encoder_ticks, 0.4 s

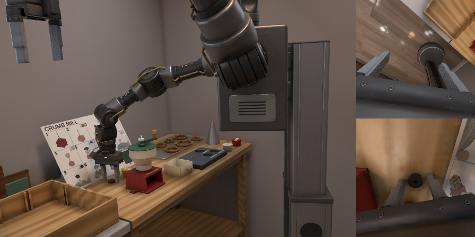R joints 80 9 -125 47 -56 16 -127, 635 -217 17, 0 0 -100, 99 -12 0, 49. L joints -21 147 29 91 -83 51 120, 463 429 546, 0 0 -100, 0 -100 0, 110. Torso joints 817. Base. Camera 57 1052 539, 20 -96 -20, -98 -19 -6
2957,2149,626,2579,1416,2229,600,49,1809,3717,2379,3079,1100,2631,3411,110,817,0,0,2048

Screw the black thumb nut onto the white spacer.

2950,2145,622,2568,1422,2231,596,49,1808,3717,2379,3079,1101,2631,3412,110,817,0,0,2048
